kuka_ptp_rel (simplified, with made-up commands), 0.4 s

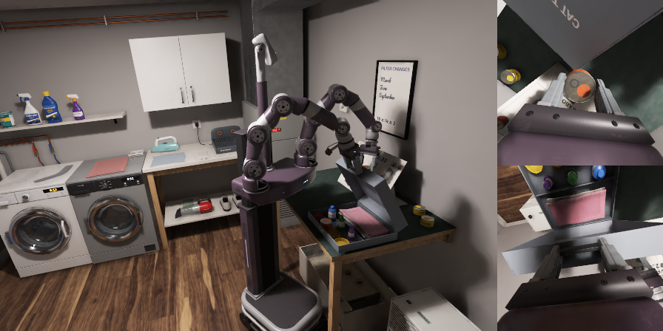R joints -46 9 23 89 8 41 -22, 366 156 1184, 16 30 -94, -88 47 0, 70. L joints 49 15 19 106 15 50 38, 305 401 1092, 3 -26 -97, -99 -12 0, 55. Torso joints 807. Base. Camera 993 -1002 1724, -71 60 -37, 66 75 -8

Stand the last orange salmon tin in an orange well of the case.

R: PTP_REL {A1 1.70, A2 1.03, A3 -0.31, A4 -1.21, A5 0.72, A6 0.73, A7 -2.10}
R: GRIP(59.5)
L: PTP_REL {A1 0.01, A2 0.08, A3 -0.01, A4 -0.08, A5 -0.01, A6 0.03, A7 0.00}
L: GRIP(44.7)
SET_base({forward -8.3, left 4.0, turn_left 0.03})
